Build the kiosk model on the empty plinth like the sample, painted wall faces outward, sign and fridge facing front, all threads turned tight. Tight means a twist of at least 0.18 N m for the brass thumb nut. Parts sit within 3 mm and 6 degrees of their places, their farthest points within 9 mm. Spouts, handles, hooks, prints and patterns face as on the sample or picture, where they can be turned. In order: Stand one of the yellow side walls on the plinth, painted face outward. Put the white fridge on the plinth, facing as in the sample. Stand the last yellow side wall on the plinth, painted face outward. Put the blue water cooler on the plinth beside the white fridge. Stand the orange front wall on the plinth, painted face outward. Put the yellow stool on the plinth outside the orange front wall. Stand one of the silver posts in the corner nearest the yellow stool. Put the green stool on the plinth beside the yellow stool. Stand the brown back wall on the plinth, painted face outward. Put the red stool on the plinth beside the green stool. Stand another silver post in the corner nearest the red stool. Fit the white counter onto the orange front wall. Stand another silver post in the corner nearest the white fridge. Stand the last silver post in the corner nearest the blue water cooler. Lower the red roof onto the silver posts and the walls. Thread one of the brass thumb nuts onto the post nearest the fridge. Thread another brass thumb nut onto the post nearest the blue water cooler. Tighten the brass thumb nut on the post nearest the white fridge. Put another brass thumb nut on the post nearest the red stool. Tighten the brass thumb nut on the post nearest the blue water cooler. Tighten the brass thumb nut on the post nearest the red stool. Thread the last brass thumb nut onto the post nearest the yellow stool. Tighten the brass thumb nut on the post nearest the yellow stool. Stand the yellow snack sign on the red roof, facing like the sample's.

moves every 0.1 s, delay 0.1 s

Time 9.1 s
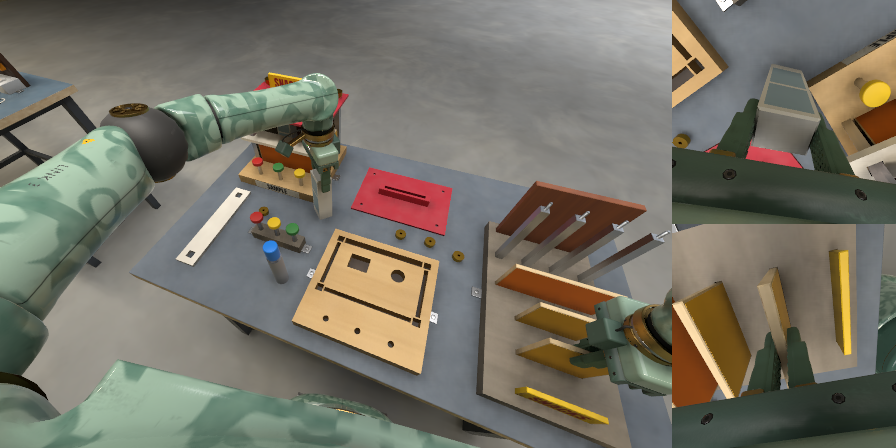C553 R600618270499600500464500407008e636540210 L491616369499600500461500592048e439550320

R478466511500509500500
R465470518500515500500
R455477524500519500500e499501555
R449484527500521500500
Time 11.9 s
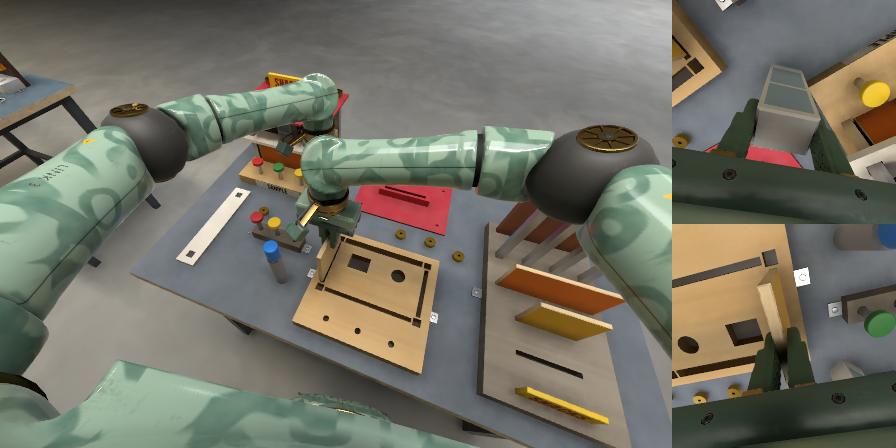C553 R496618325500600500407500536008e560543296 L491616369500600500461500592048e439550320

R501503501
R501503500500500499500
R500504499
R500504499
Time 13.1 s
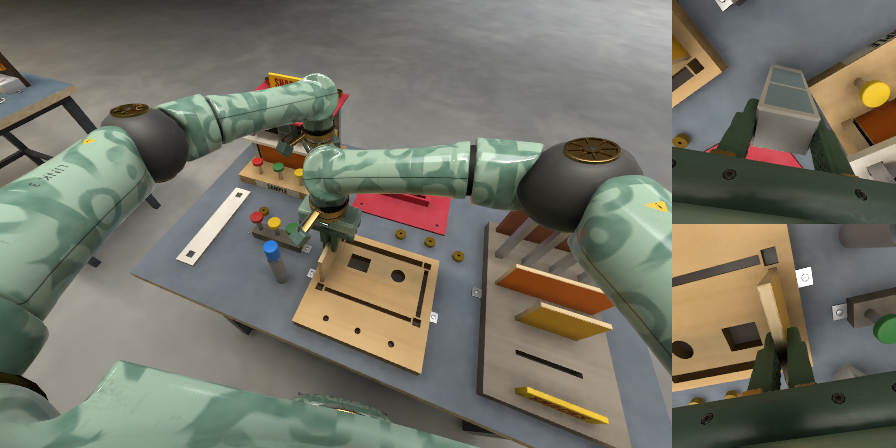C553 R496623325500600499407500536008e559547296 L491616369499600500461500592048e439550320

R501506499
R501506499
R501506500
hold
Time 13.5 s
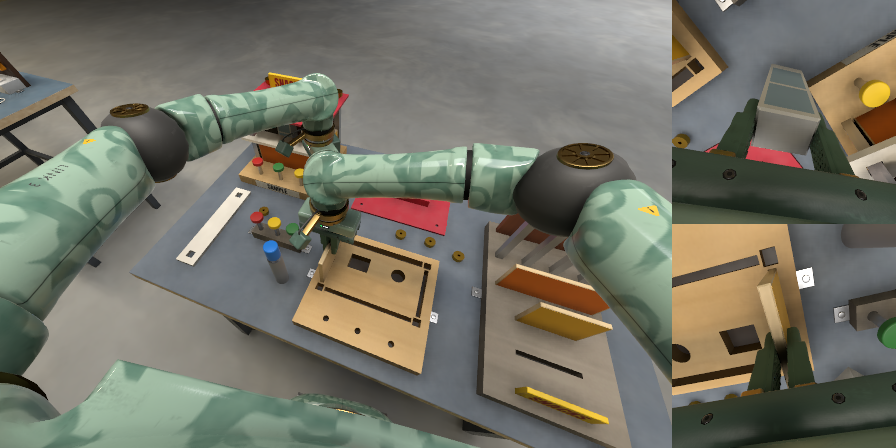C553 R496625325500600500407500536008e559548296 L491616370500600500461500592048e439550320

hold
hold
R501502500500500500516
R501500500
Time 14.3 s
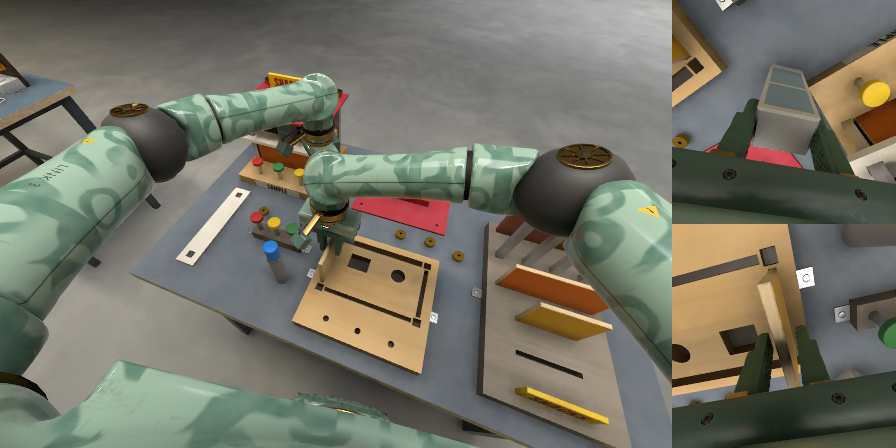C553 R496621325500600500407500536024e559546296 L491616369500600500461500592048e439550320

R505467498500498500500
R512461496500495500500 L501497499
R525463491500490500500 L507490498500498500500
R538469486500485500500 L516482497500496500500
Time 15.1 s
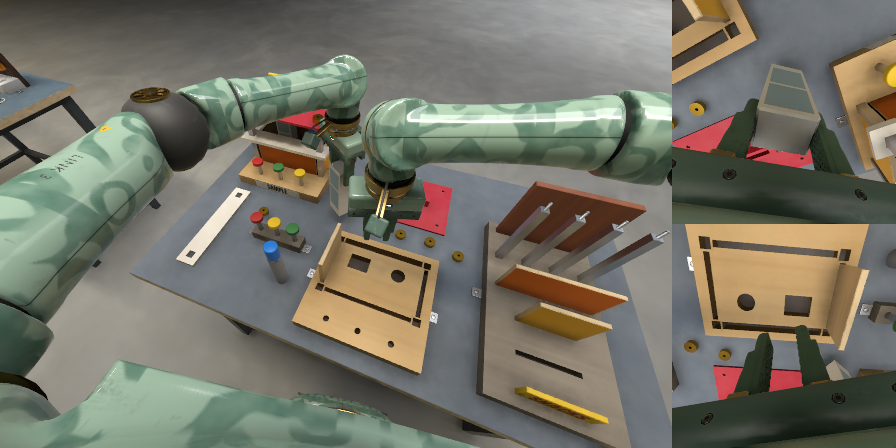C553 R527599314499600500400499494025e591533289 L511605362499600500441499580048e452544319

R556495480500477499500 L537486463500478499500
R556497479500477499500 L526489454500477499500
R555499479499477499500 L510493448499477500500e487483503
R555501480499477499500 L498497445499478500500
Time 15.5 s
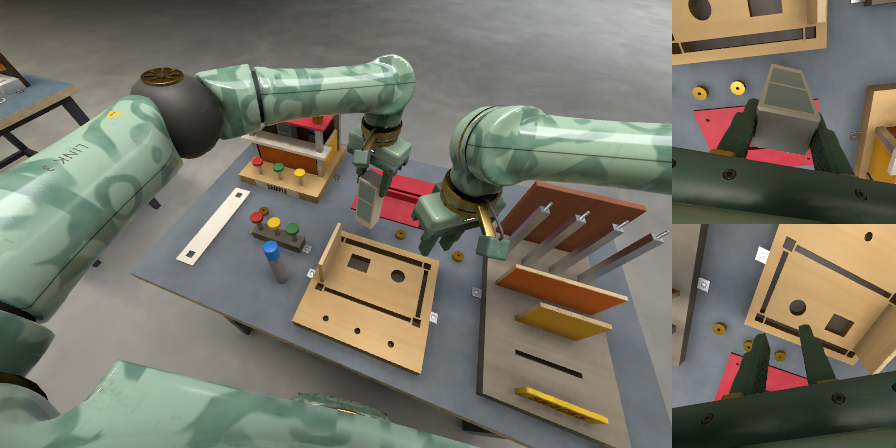C553 R548598307499600500407500464030e613535274 L520602345500600501419499559048e453538320

R556502480499478499500 L488503447499482500500
R556503479499478499500 L482508453499485500500
R556505479499477499500 L485512467499490500500
R556506480500477499500 L490513482499494500500
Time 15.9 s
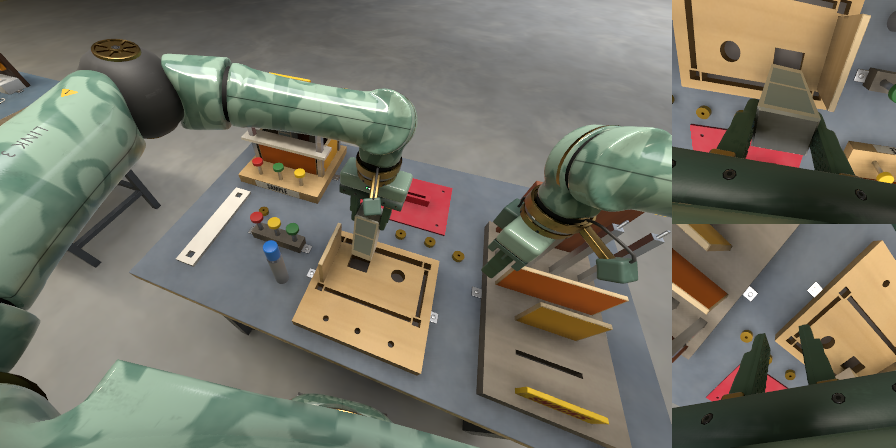C553 R575599297499600500427500431030e629538252 L514606325500600500408500538048e444535321

R556509480500477499500 L495508492
R555512480499478499500
R552516481499479499500
R548521482500480500500
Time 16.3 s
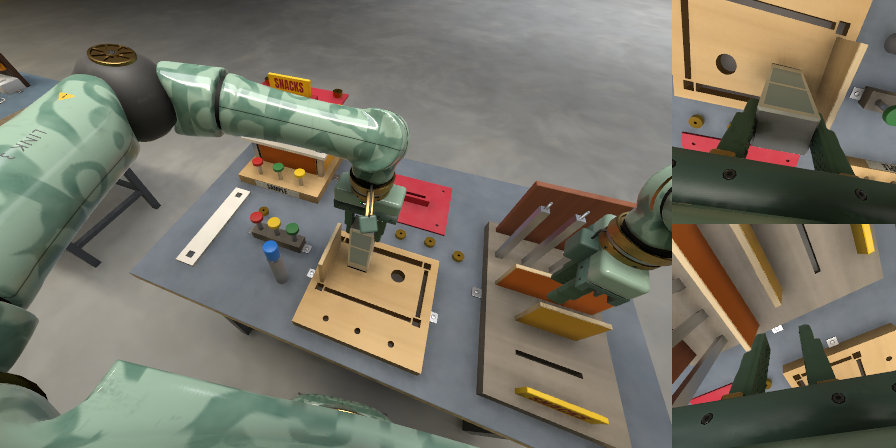C553 R598605289499600500453500411030e636540230 L513607324500600500407500537048e443535321

R535528487500486500500
R521531492500491499500
R510528496
R503522499
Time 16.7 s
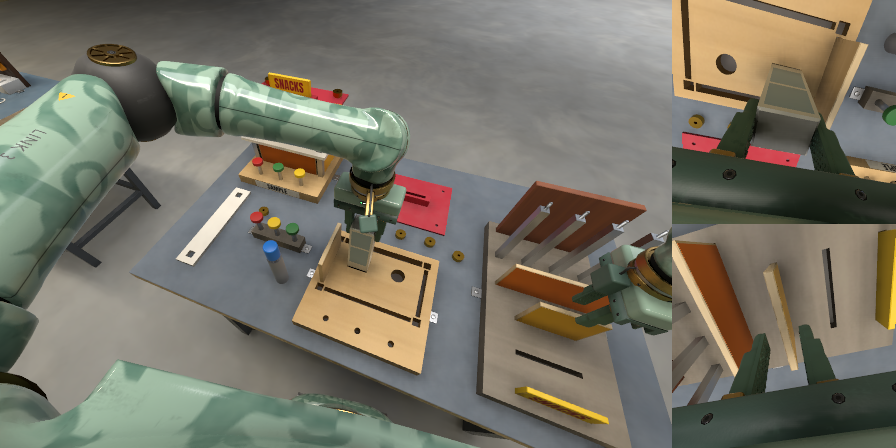C553 R607617286499600500464499407030e636542222 L513607324500600500407500537048e443535321

R500512500
hold
R499500499
hold
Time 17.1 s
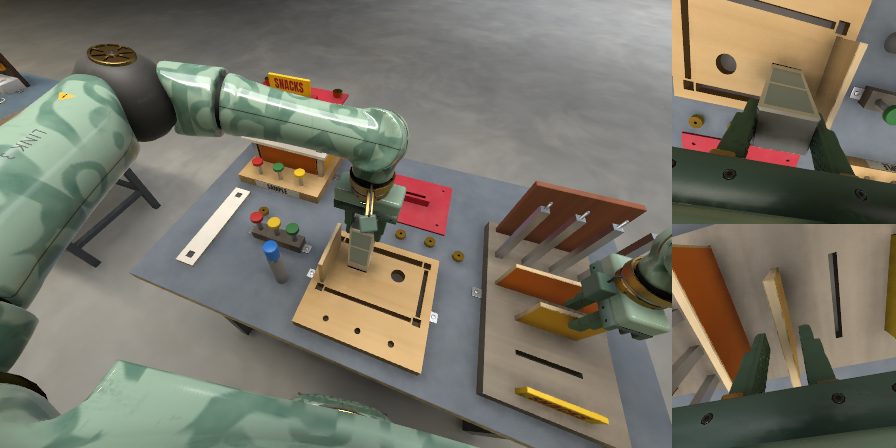C553 R607620286500600500464500407030e636543223 L513607324500600500407500537048e443535321

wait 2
R500500499 L500500500
R500503500 L500502500
R499505500500499500500 L499503500
R499505500 L499504500
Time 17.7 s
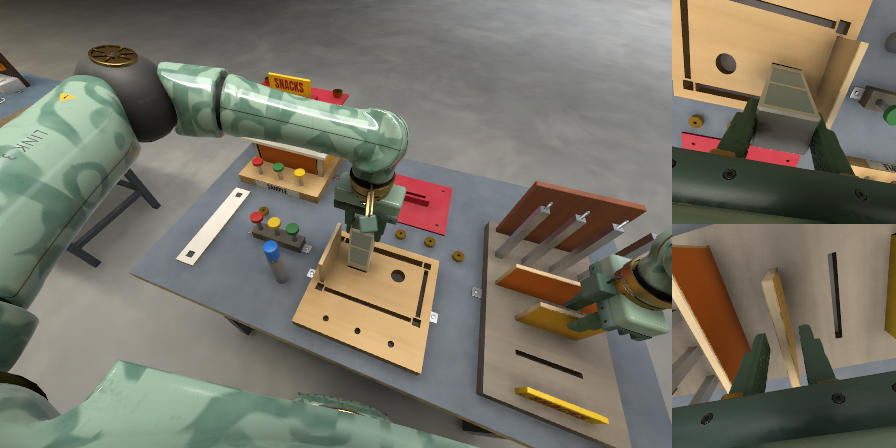C553 R607621286499600500464500407030e636544223 L513608324500600500407500537048e443536321

R500505500 L500504499
R500505499 L500504499
R499505499 L500504500
R499505500 L500504500
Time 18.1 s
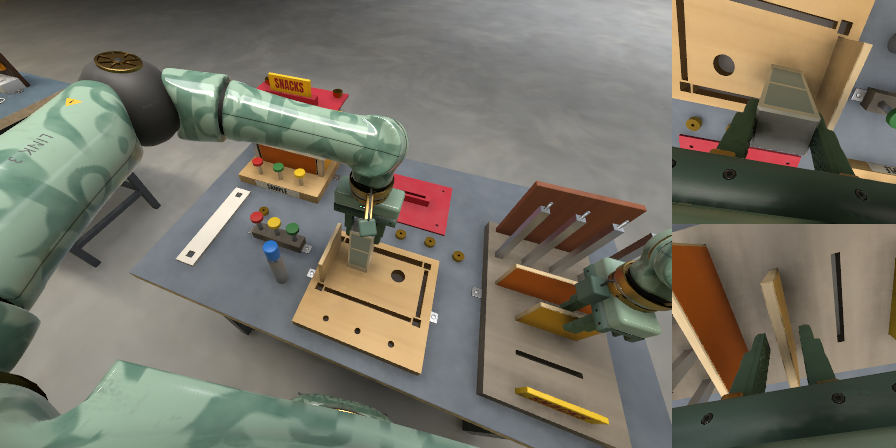C553 R607624286499600500465500406030e636545224 L513611324500600500407500537048e443538321

R500503500 L499504500
L499504499
R500500499500500500470 L500504499
L500504499
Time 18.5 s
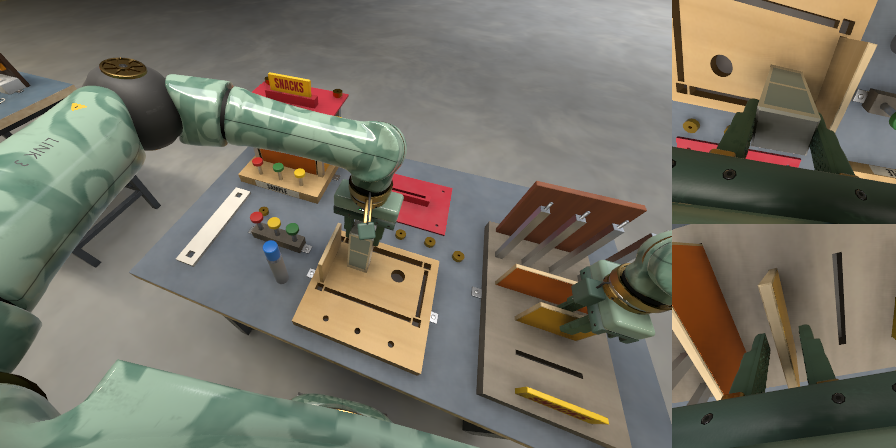C553 R607625286499600500465500406012e636545224 L513613324500600500407500537048e443539321

L500504500
L500504500
L500503500
hold
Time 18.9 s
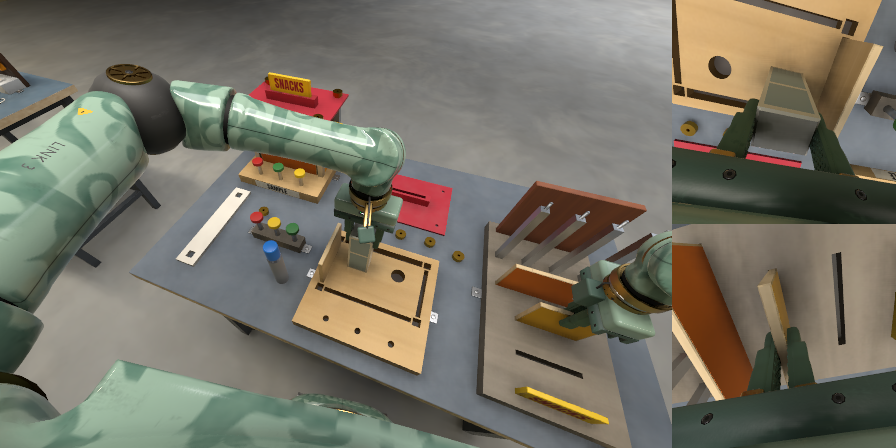C553 R607625286499600500465500406008e636545224 L513615324500600500407500537048e444540321

hold
R500490500 L499500500500500500518
R500480500
R498473500500498500500
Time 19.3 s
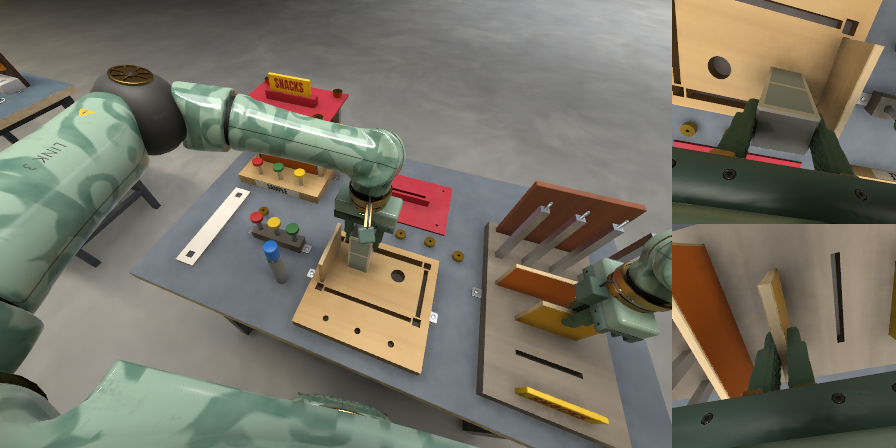C553 R607619286499600500465500406008e636544223 L513615324499600500407499537066e444540321

R493471502500495500500 L500497499
R482474506499486500500 L500488499
R468479510499476500500 L499479500
R457485513500467500500 L496474500
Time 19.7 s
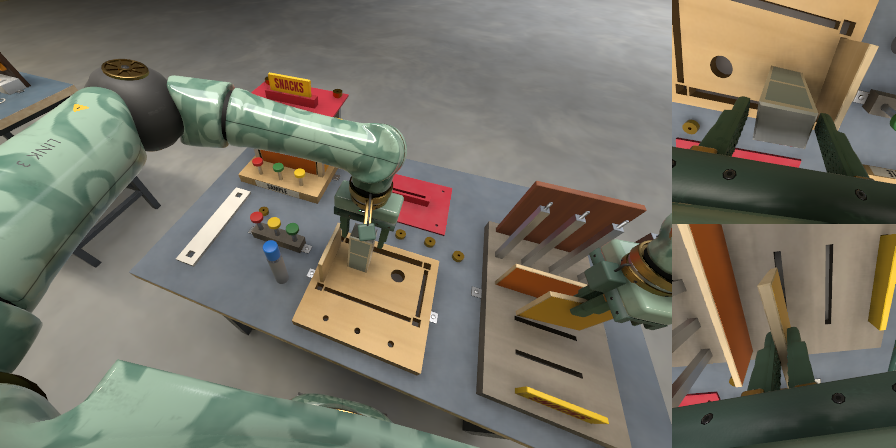C553 R599610289500600499485499401008e636543228 L513610324499600500407500537066e443537321

R450490515500461500500 L490473498
R447493517500459500500e487503549 L477478496500501500500
R446496517500459500500e483504550 L463486494500502500488
R446498516500459501500 L452493493500503500500
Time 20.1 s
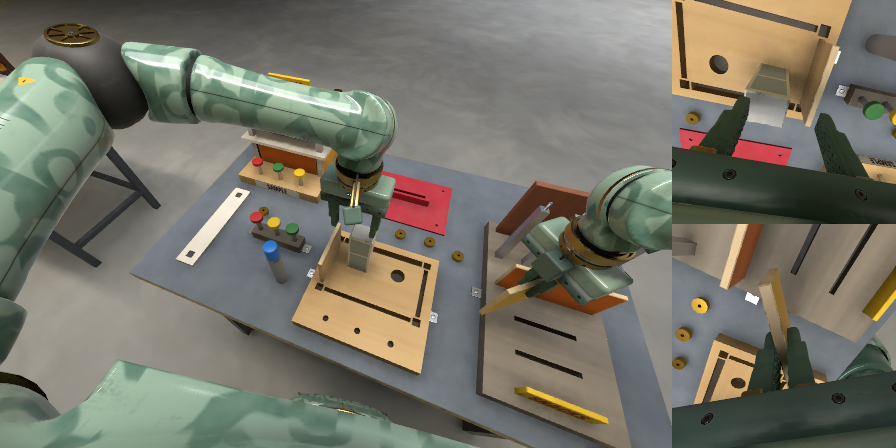C553 R576607296500600499545499411008e630545248 L504601322500600500408500538054e433530320

R446500516500459501500 L446497493499503500500
R450504515501461500500 L446501492499503501500
R455508514501465500500 L446504492500503501500
R467515510500475501500 L450507493500502501500
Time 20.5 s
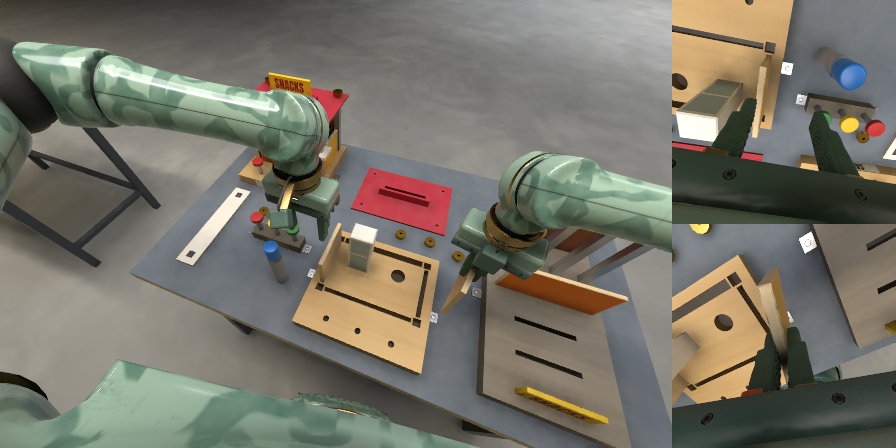C553 R554609303501600499588499452008e617550268 L480601320500600500409500542054e409530314

R479520506500486501500 L457511493499502501500
R488520504501494501500 L471514495
R493518503 L484514497
R497510501 L494509499
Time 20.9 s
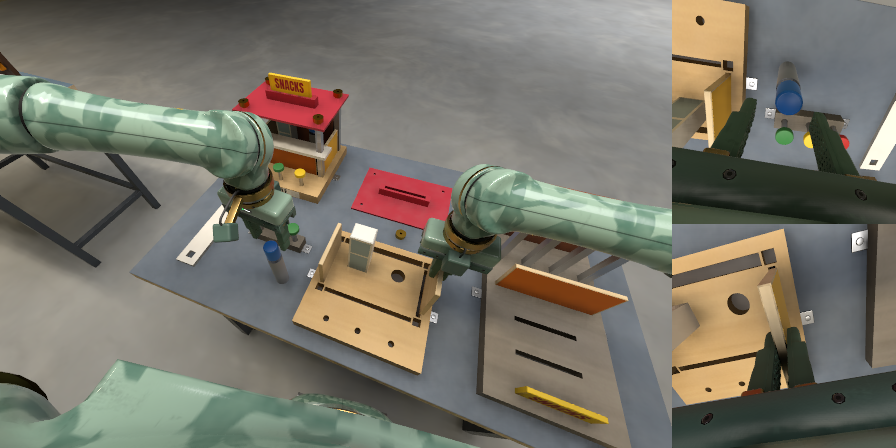C553 R547618305500600499594500465008e612557272 L467607318500600499410500544054e397534308

hold
L500500499
hold
hold
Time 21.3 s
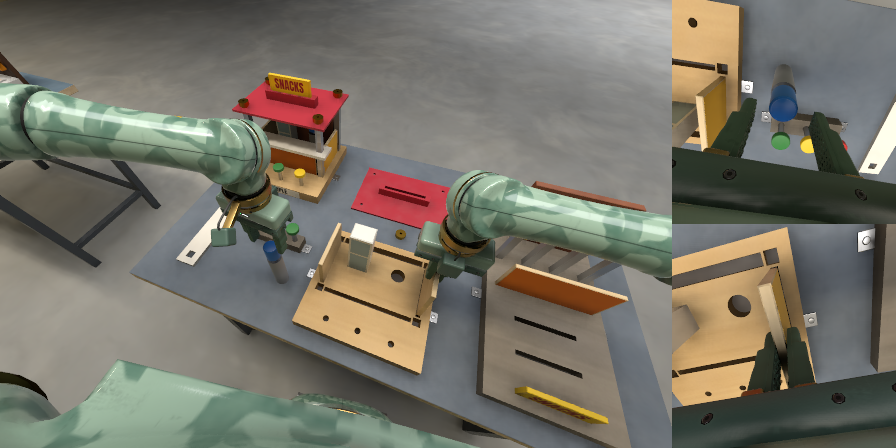C553 R547618305499600500593500464008e612557272 L467607317499600499410500544054e397535308

hold
R500500499 L500500500
R500502499 L500502500
R500503500500500499500 L500504499
R500504500 L500505499
R500504500 L500505500
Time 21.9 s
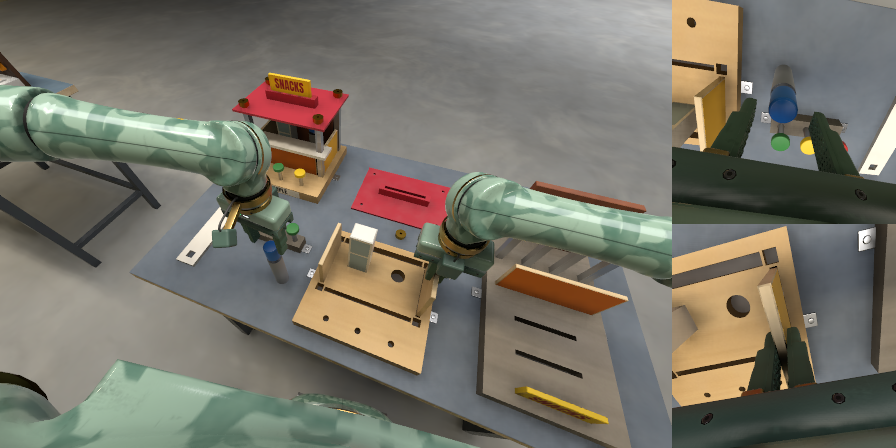C553 R547619305500600500593500464008e611558272 L467608317499600499410500544054e397536308

R500504500 L500505500
R500504500 L500505499
R500505499 L500505500
R500505499 L500505500
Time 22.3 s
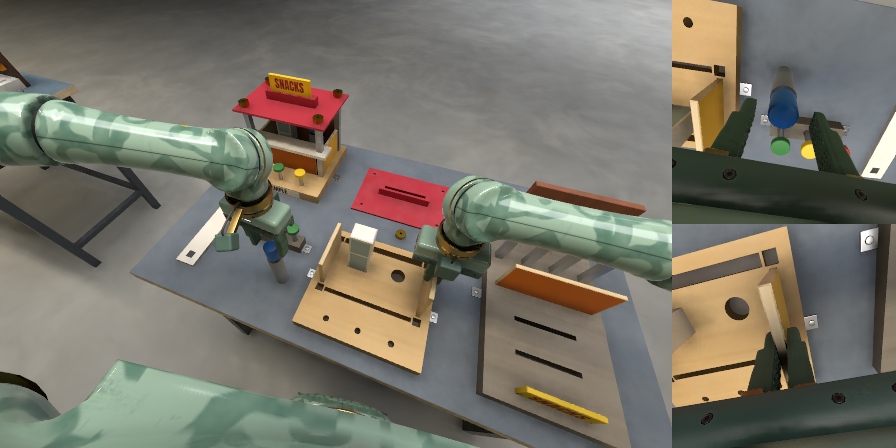C553 R547621305500600500593500464008e611559272 L467611318499600499410500544054e398537309

R501505500 L500505499
R501506500 L500505499
R500506500 L500504500501501500500
R500506500500500500500 L500504500
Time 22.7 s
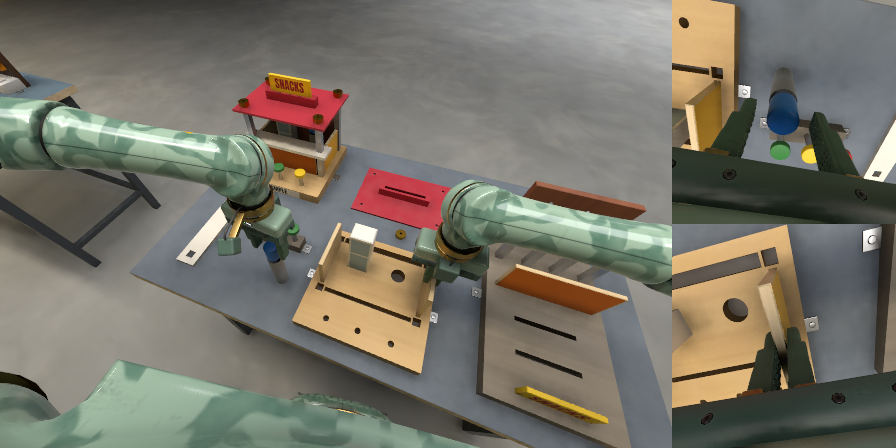C553 R547623305500600500593500464008e611561271 L467613318499600500410499545054e398539309

R500506500 L500505500
R501506500 L500505500
R501506500 L500505500
R500505500 L500505500
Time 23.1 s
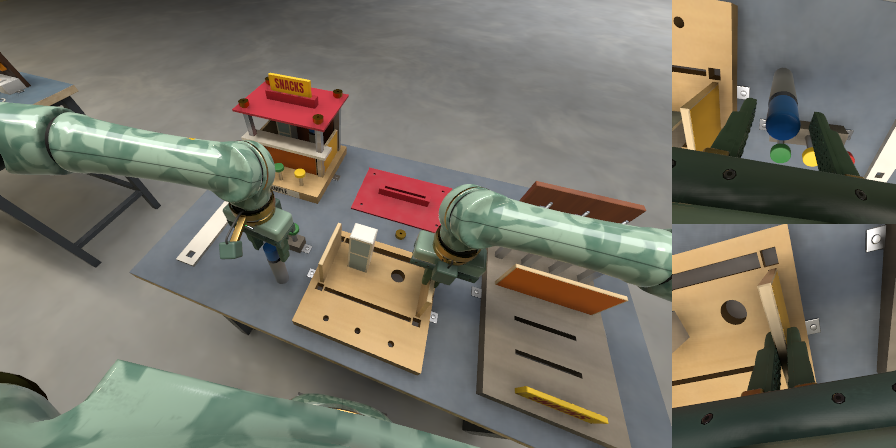C553 R547625305500600500593500465008e611562271 L467616318499600500411499545054e398540309

L500505500
L500504500
hold
hold
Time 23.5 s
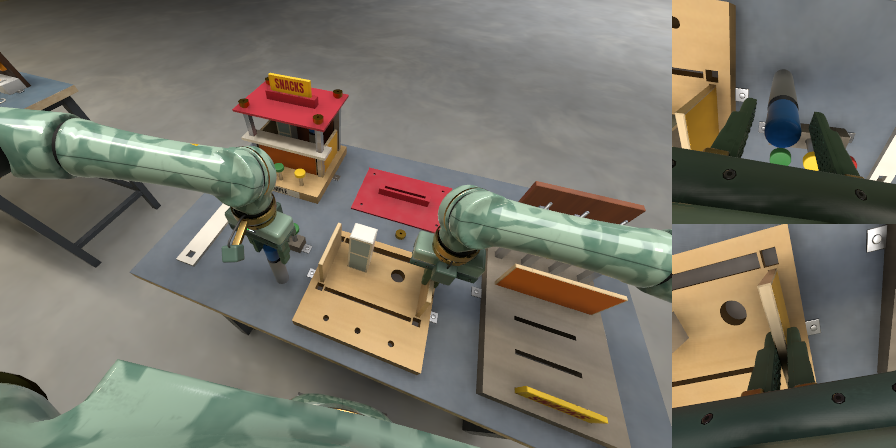C553 R547625305500600499593500464008e611562271 L467617318499600500411499545054e398541309

L501499500500500499460
L500499500500500499460
L500500500500500500460
L500500500500500500471
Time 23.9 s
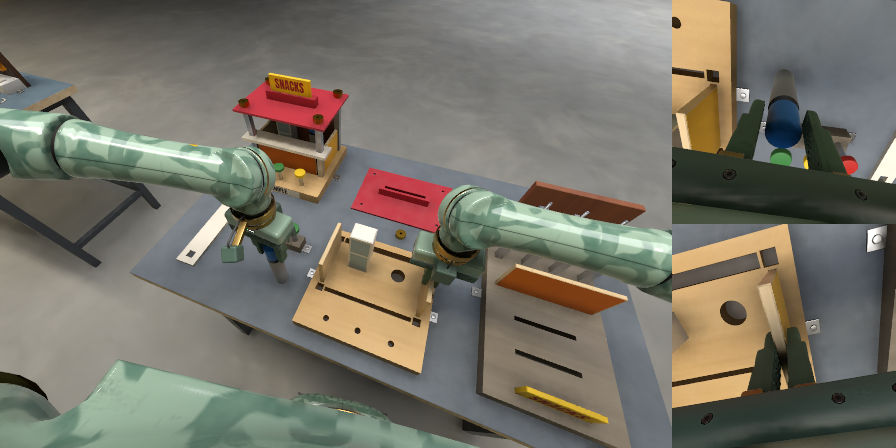C553 R547625306500600499593500464008e611562271 L467617318500600500411500545029e398541309

hold
hold
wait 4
L501501501
hold
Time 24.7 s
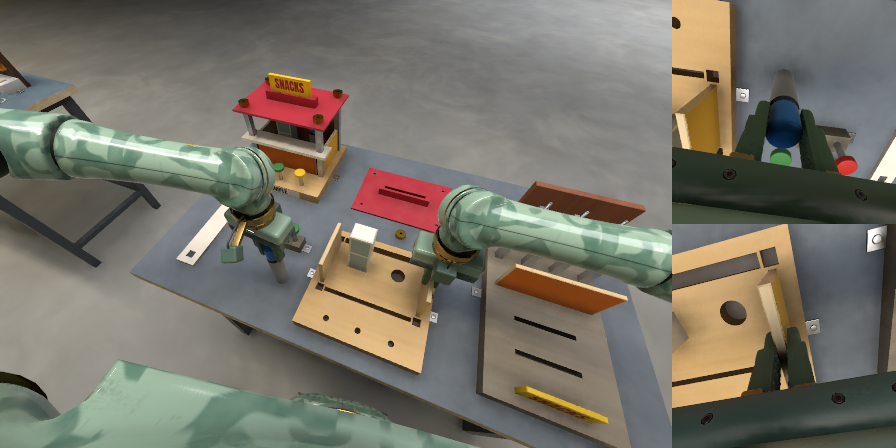C553 R547625306500600499593500464008e611562271 L467617318500600500411500545029e398541309

hold
L500501501500500500500
hold
R501504499500500500516 L500499500
R500502500 L501490499
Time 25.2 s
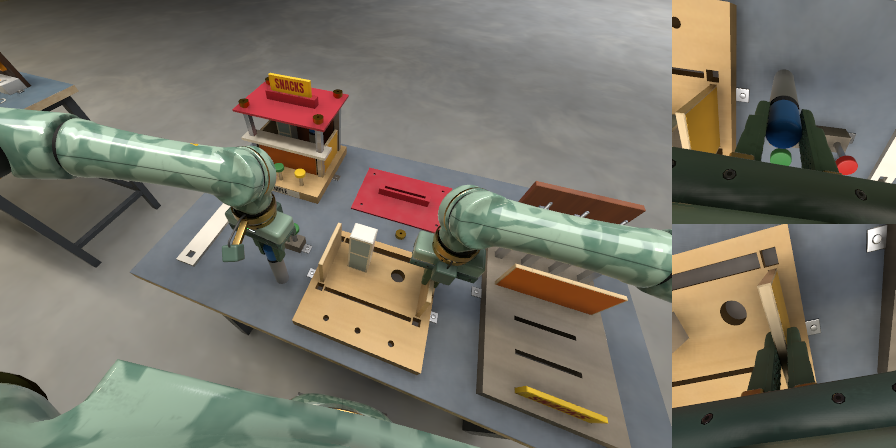C553 R547625305500600499593500464008e611562271 L467617318500600500411500545029e398541309

R500500500 L504479496
L512471487
R500496499 L521468478
R500488499 L531472472
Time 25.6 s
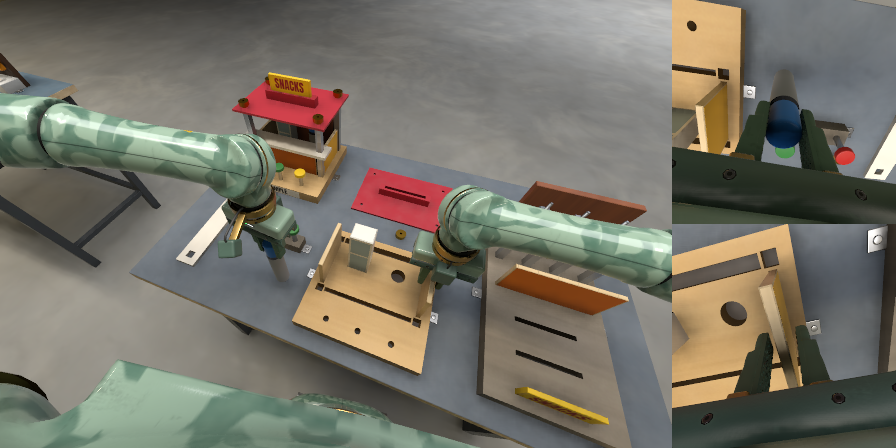C553 R547625305500600499593499464024e611562271 L470608314500600500411500545029e401534311

R501479500500501500500 L539479469
R506475500500504500500 L545486471
R514476499500509500500 L549490476
R529480498500520500500 L552494484e557496512
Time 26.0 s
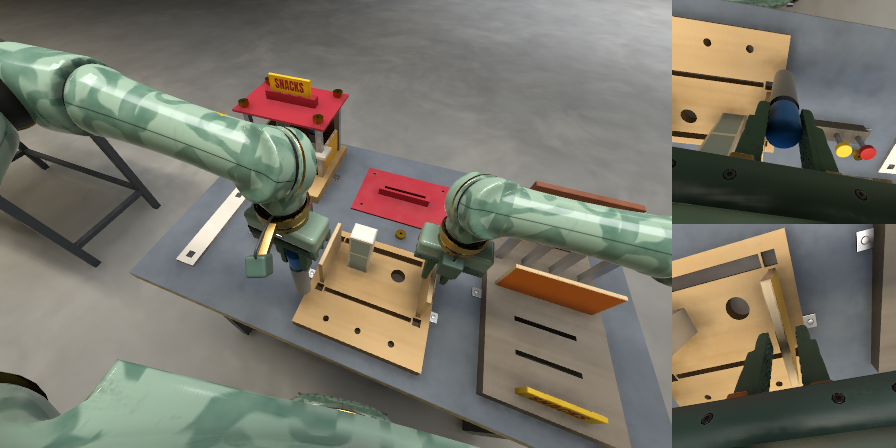C553 R549616305500600500592500460024e614555271 L488599301499600501411499545029e423526318

R543485497500530500506 L555497492e555501508
R552490497499535500500 L555500502
R555492497499537500500 L554502512
R556494497500538500500 L551505521
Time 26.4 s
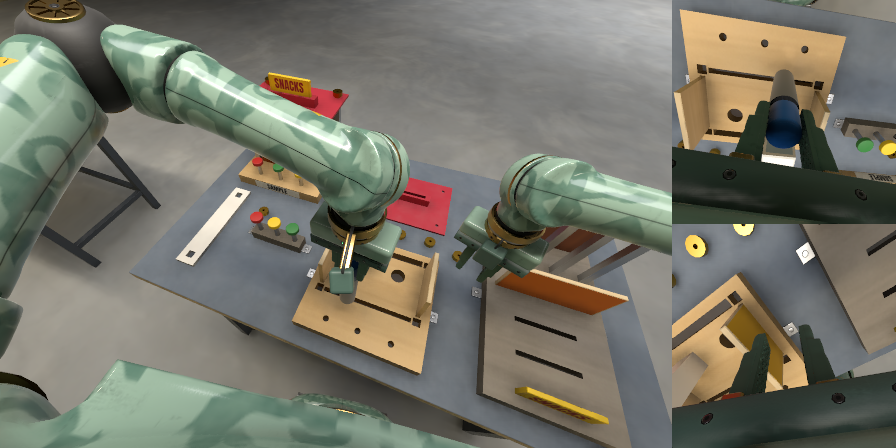C553 R571610304500600499559499419030e625548257 L514599301498600500411499545029e447527320

R556496497500539500500 L547507527
R557497498500539500500 L542512530
R557498498500539499500 L535516529
R554503497500537499500 L522518521
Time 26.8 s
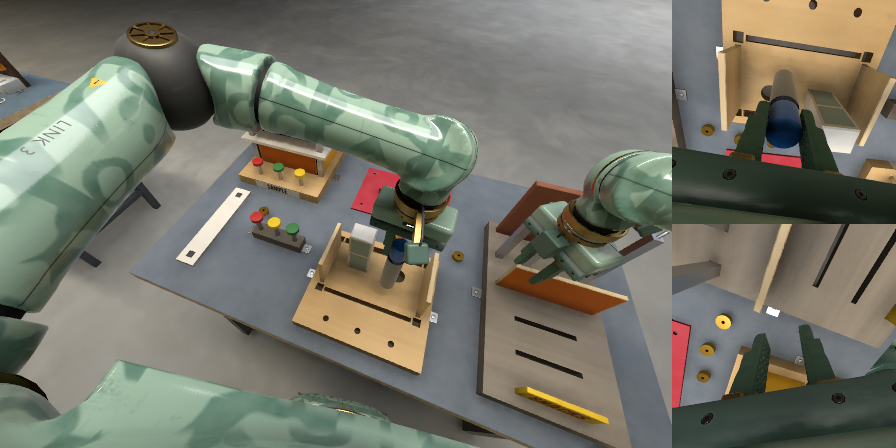C553 R594608303499600499510499400030e633544241 L531603311499600500411499545029e462534317

R547508497500533500500 L510516512
R534515498500523500500 L503510506
R520522499500513499500
R509523500500506499500
